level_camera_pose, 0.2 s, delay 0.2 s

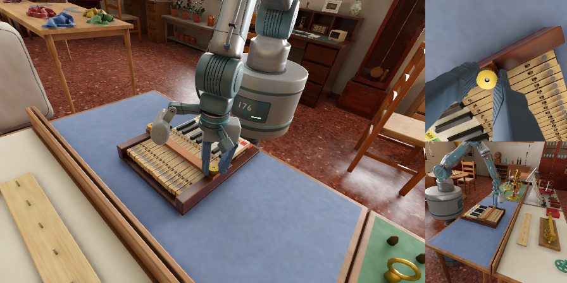R 28 396 405, 0 100 0, -100 0 -7, 25. Base. Camera 1196, 6 60 80, 100 -10 0
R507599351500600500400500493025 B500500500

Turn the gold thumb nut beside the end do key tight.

R507599352500600500402500521036
